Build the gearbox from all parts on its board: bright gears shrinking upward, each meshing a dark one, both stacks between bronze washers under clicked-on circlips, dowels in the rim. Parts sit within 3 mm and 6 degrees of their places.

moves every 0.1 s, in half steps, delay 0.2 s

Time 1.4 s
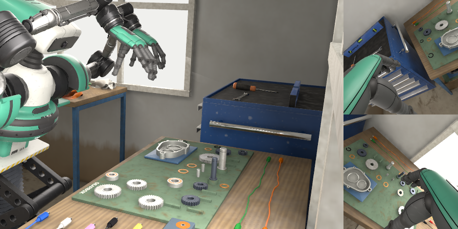C513 R478535530501600500596500471096t515488623i521606624m504606625r487607622l472604602e413512463 L481538622500600500404500527096t515512623i521394624m504394625r487393622l472396602e425546682

B515566479
B514562480
B512556482
B511548484
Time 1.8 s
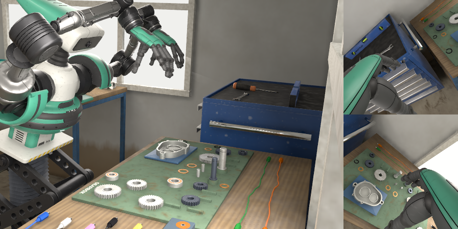C513 R490535549500600500594500465096t515488623i521606624m504606625r487607622l472604602e421512485 L499538640500600499406500533096t515512623i521394624m504394625r487393622l472396602e446547704

B509539487
B507530490
B504521493
B502511496
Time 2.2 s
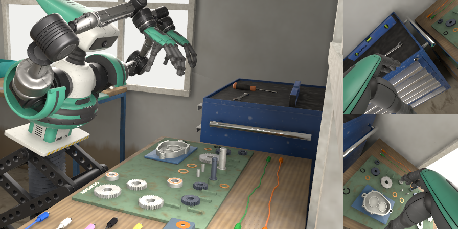C513 R499536560500600500592500461096t515488623i521606624m504606625r487607622l472604602e427512501 L511538652500600499407500537096t515512623i521394624m504394625r487393622l472396602e463547718

hold
hold
hold
hold
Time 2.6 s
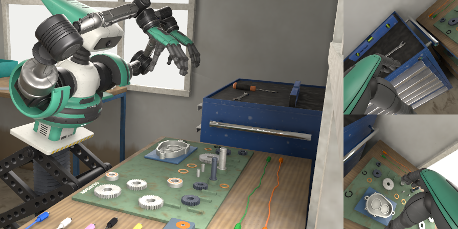C513 R500535562500600500592500460096t515488623i521606624m504606625r487607622l472604602e429512505 L513538653500600499408500538096t515512623i521394624m504394625r487393622l472396602e468547722

hold
hold
Rr500497501
Ri501500500m501500500r500476499l501488505
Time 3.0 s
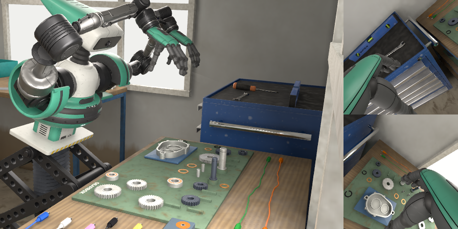C513 R500536562500600500592500460096t515488623i521606624m504606625r487607622l472604602e429512505 L514538653500600499408500538096t515512623i521394624m504394625r487393622l472396602e468547722

Ri502500500m502500500r501442481l504457504
Ri502500500r502442455l507438480
Rr502465451l505452456
Rr501491470l502481458
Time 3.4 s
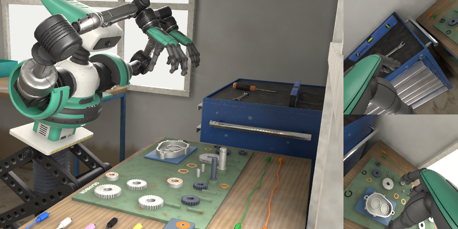C513 R500535562500600500592500460096t515488623i523605624m505606625r488560611l474572608e429512505 L514538653500600499408500538096t515512623i521394624m504394625r487393622l472396602e468547722

Rr501499490l500499480
Rl501501495
Rr500501495l501501496
R500500503503500500500
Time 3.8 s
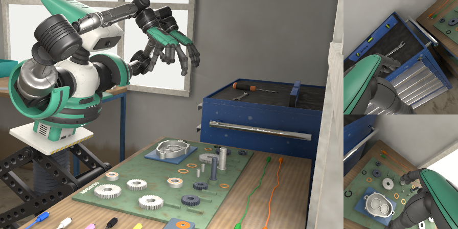C513 R500535562500600500592500460096t515488623i523606624m506606625r490540570l478538563e429512505 L514538653500600499408500538096t515512623i521394624m504394625r487393622l472396602e468547722

R501502510508500500500r500500498l500500498
R503506517516500499500r500500499e499504496
R505510526523500500500e497504494
R505512534531502501500e496506493
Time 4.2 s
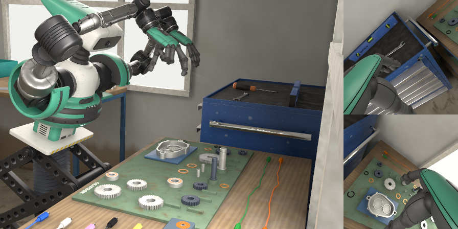C513 R500536564501600504592501460096t515488623i523606624m506606625r490540567l479539560e429513505 L514538653500600499408500538096t515512623i521394624m504394625r487393622l472396602e468547722

R505510543540504501500e497510489
R505508551548506501500e497514486
R503502558557506504500e496516484
R502500565564508508500e496518484
